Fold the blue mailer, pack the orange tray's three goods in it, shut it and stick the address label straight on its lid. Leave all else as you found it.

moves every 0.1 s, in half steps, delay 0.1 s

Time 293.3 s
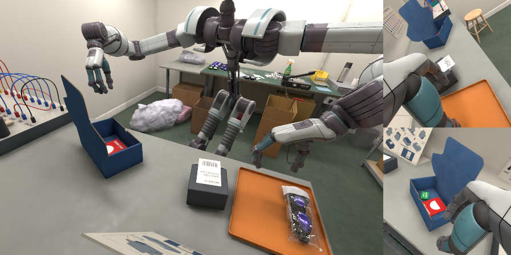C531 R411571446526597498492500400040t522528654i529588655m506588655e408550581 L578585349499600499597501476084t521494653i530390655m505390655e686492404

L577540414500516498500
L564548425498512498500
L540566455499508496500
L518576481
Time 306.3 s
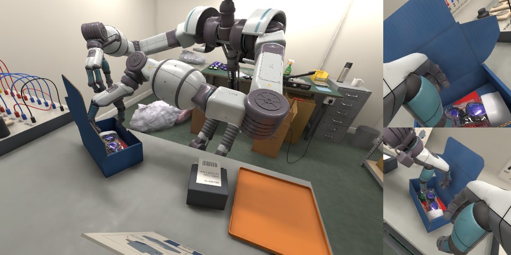C531 R411571445526597498492500400040t522528654i529588655m506588655e407550581 L430588396491599491571512569063t521484653i530401655m506401654e556551365

hold
hold
hold
hold
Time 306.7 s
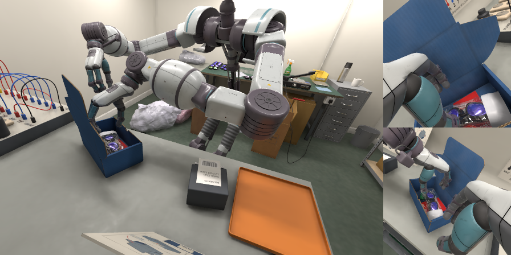C531 R411571445526597498492500400040t522528654i529588655m506588655e407550581 L430588396491599491571512569062t521483653i530401655m506401654e556551365

hold
hold
hold
hold
Rt499503500i501497500m500498500 L519474488508508502500t500498500i500502500m500502500
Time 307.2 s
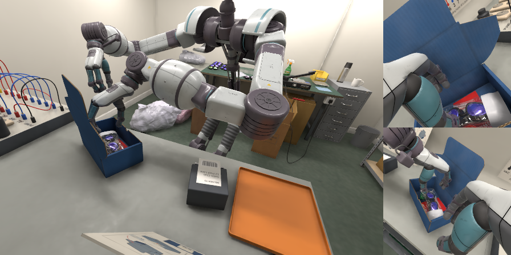C531 R411571445526597498492500400040t522528654i529588655m506588655e407550581 L430588396491599491571512569062t521483653i530401655m506401654e556551365

Rt499502500i501498500m499500500 L543450470516518503500t500495500i500506500m500505500
Rt500507499i500495499m500498500 L569444451525528507500t500491500i500509500m500508500e626464462
Rt500502500i500498500 L588456440533536509500t500489500i500511500m500510500e656464467
Rt500502500i500498500m500499500 L592458431537538510500t500489500i500510500m500511500e664462476
